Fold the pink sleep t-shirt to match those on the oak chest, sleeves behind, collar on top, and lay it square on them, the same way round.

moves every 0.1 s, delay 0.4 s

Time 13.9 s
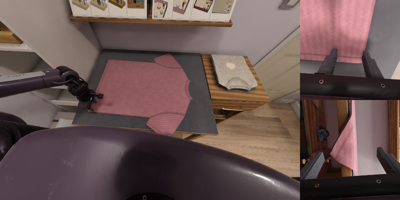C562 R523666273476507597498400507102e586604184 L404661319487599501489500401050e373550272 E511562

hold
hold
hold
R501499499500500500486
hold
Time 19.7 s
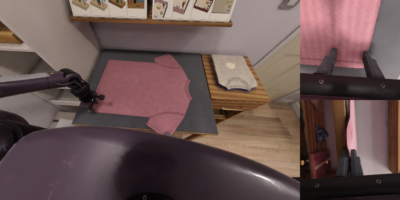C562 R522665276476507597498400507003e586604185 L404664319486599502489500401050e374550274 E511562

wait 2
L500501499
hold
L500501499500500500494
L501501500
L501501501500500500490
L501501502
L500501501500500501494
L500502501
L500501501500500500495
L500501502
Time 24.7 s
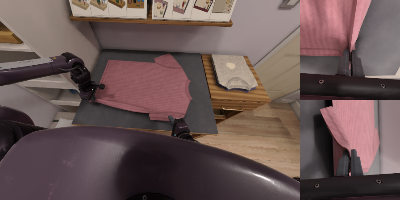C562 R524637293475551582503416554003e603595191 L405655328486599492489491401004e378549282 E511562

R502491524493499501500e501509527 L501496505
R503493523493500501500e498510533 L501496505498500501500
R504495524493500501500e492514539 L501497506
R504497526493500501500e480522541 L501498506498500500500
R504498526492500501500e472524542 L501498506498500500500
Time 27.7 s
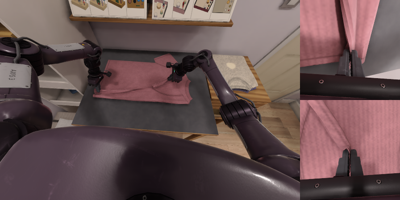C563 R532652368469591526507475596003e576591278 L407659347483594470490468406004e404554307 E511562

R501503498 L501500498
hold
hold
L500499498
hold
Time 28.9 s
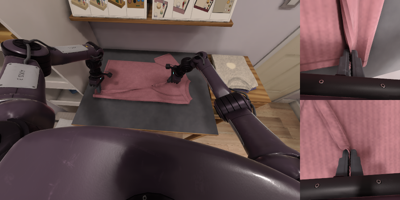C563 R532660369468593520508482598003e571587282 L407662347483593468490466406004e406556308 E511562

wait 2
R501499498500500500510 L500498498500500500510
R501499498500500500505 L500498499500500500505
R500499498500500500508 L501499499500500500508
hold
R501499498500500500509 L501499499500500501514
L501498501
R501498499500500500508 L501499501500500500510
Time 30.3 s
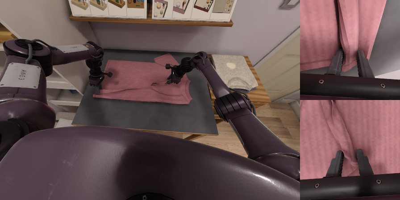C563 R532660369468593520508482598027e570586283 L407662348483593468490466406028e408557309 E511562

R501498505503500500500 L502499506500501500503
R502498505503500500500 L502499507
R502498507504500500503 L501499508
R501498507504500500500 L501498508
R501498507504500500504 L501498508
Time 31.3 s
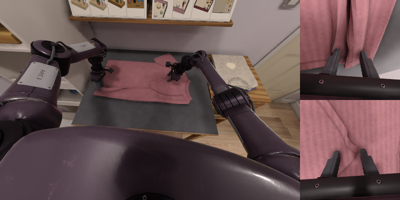C563 R533660377468591526507475596039e568584285 L407661356483593468489466407038e419560313 E511562

R501486504505500500500 L506485505e516498503
R501485503504501500500 L506485503e511494503
R501484502504501499500 L505484502e508493501
R500483500 L505483500e507494502
R500482499 L506482499e504491501
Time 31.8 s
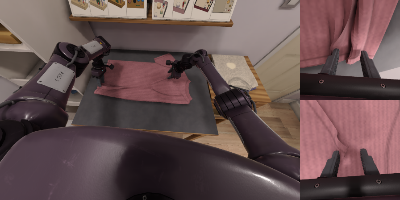C563 R533655381469589534507466594039e571585283 L409658363483593468489466407041e431563316 E511562

R501480498 L507481497e500485503
R501480498 L507479496e498483501
R501485498 L505484496e501490501
Le504499500
hold
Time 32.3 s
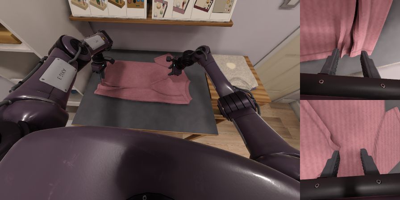C563 R533647383471588538508462592039e574585282 L412649366483593468489466407041e432556317 E511562

hold
hold
hold
L501498494
L501498493
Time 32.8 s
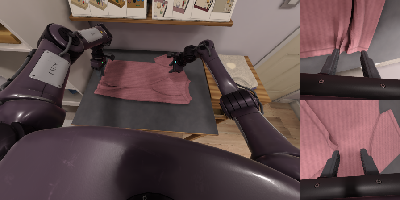C563 R533642383470588538507462592039e574584283 L413644366483593468489466407041e431552317 E511562

hold
hold
hold
L497502492
L492506487
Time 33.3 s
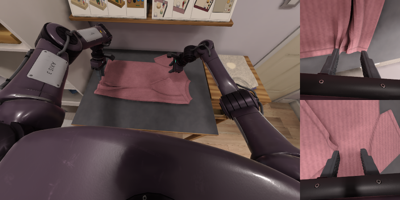C563 R533642383470588538507462592039e574584283 L413644365483593468489466407041e429551317 E511562

L488510483
L488514481
L491517483
L494518485
L497520488
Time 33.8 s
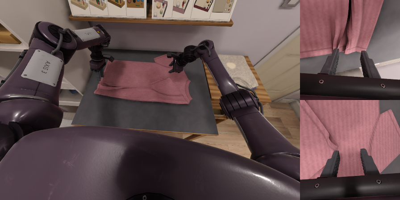C563 R533642383470588538507462592039e574584283 L411646362483593468489466407041e422549315 E511562

L499521490
L500519492
L500514494
L501507496
hold
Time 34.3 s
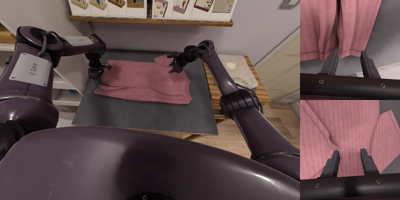C563 R533642383470588538507462592039e575584283 L407657355483593468489466407041e417553313 E511562

L500504496500500500500
hold
hold
hold
L501505496
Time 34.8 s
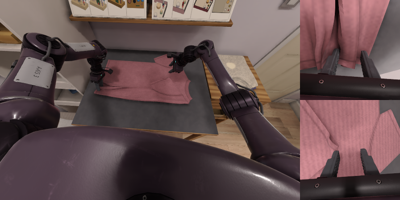C563 R533642383470588538507462592039e574584284 L406662355483593469490467406040e416555314 E511562

L500506496
L500507496
L500500499500500500500
L500499497499500500500
L500500497
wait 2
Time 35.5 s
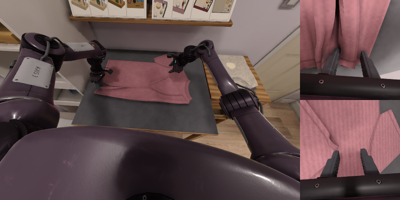C562 R533642383470587538508462592039e574584284 L406662355483594470490468406040e415555314 E511562

hold
hold
L501500495
L501500495499500501500
L500500495
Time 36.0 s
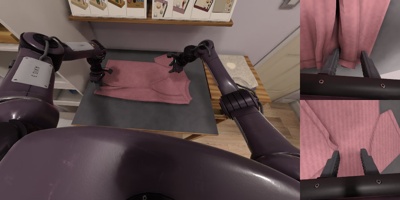C563 R533642383470588538507462592039e574584283 L406661355483594469490467406041e415554313 E511562

L500500493
L500500491
L500500491
L500500491
L500500491499500500500
L500500491
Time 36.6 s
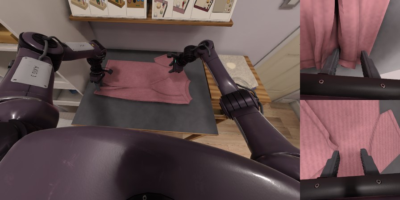C563 R533642383470588538507462592039e574584283 L406661354483593469490467406041e415554313 E511562

L499500491
L499500491
L500501491
L500500491
L499500491
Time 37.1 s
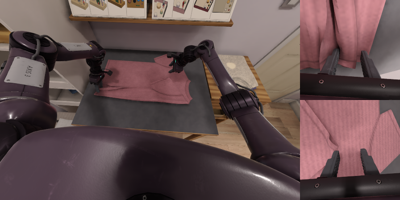C563 R533642383470588538507462592039e574584283 L406661351483593469490467406041e411552311 E511562

L499500492
L500500492
L500500492
hold
hold
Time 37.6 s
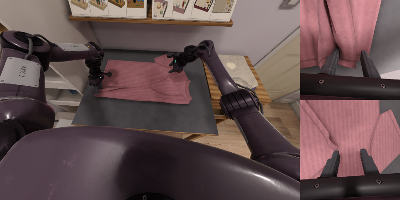C563 R533642383470588538507462592039e574584283 L406661348483593469490467406041e408551310 E511562

hold
hold
R502500498501499499500 L500493497
R503500498501497497500 L500485497
R505500497502496495500 L501479498500501500500
R507500497502495494500 L501478498501503500500
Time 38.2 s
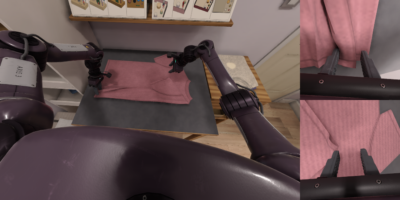C563 R533642383470588538507462592039e574584283 L406661347483593469490467406041e407551309 E511562

R509502496503493493500 L500485499503507501500
R510502497503491491500 L500493501505512501500
R511502497503491490500 L501497502506515501500
R511501497504491490500 L502497503507516501500
R511502496504491490500 L503497503507516500500
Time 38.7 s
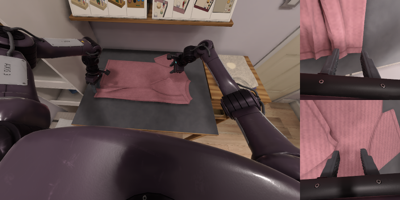C563 R536643382475589539495459591039e576584283 L406653346481594472485469406041e403545307 E511562

R510502496504491490500 L504497504507515500500e491500493
R510502497504491490500 L504498505507515501500e490504492
R511502498503491490500 L505498506507516501500e489506491
R510502498503490490500 L506497506507516501500e489507491
R510502497504490490500 L506498506507516501500e490506491
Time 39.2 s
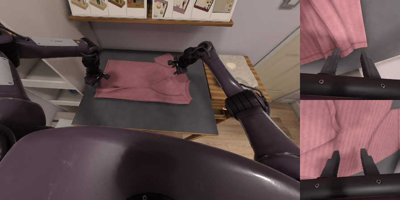C563 R541644381486590542471456585039e580583282 L407652349474596490458480412041e396542302 E511562

R511502496504491490500 L507498506507515501500e491508492
R510502497504491490500 L509497507507515500500e492506493
R510501498504491491500 L509497508507516500500e492504494
R510502498504491491500 L510498509507516501500
R511502497504491490500 L511498509507515501500
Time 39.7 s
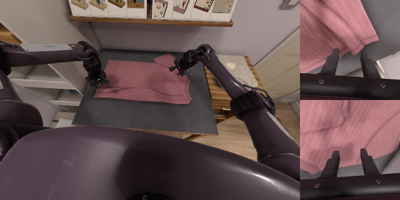C563 R547646381495589545450458576039e583582280 L409652352473596509435489425041e390545297 E511562

R510501497503491490500 L512498509507516500500
R510501498503491490500 L513498510507516500500
R510501498504491490500 L513498510508516501500e494506494
R510501498504491490500 L514498510508516501500e495507493
R510501498504491490500 L514497510507515500500
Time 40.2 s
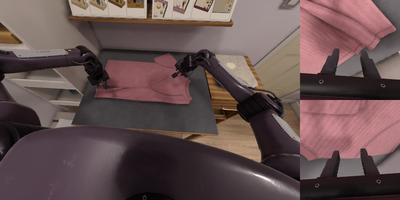C563 R552647380503586551429466561039e589581278 L415651358478593531414497449041e385547291 E511562

R510501498504491490500 L515497511507515500500
R510502497504490490500 L516498512507516501500
R510501498504490491500 L518498512507516501500
R510501498503491491503 L519498512507516500500
R509501498503491490500 L518498512507515500500
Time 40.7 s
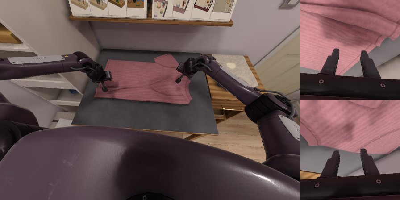C563 R557648380510580559414478545039e594579275 L423650365489587548403501477041e382548287 E511562

R509501498504492491500 L517498512507515500500
R507500498504493492500 L516498510506513501500
R507500498503494493500 L514498508505511501500e504507503
R505500498502495495500 L511498506504508500500e503508502
R503500498501496497500 L507498504503505500500e502505502
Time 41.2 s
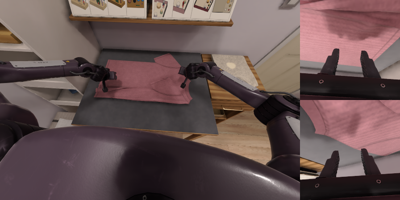C563 R562649379513574566404492528042e599576273 L432649372504580560400501506041e382550287 E511562

R502500499 L505498502501503500500
hold
hold
hold
hold
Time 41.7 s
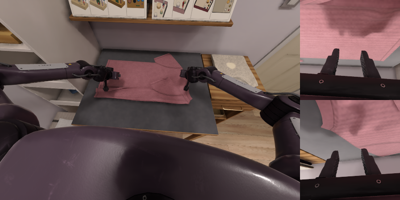C563 R564650379514571569402500520042e601575272 L437649376512577563402499520041e382552288 E511562

hold
L500499500
L500499501
L500499501
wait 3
Le499505499
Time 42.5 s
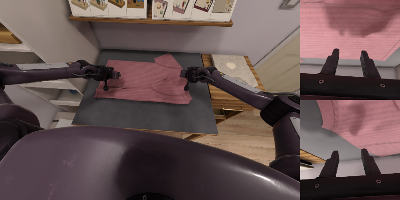C563 R564650379514571569402500520042e601575272 L437649377512577563402499520041e383552288 E511562

Le498511496
Le498514495
Le498513495
Le498514494
Le498513494
Le499515494
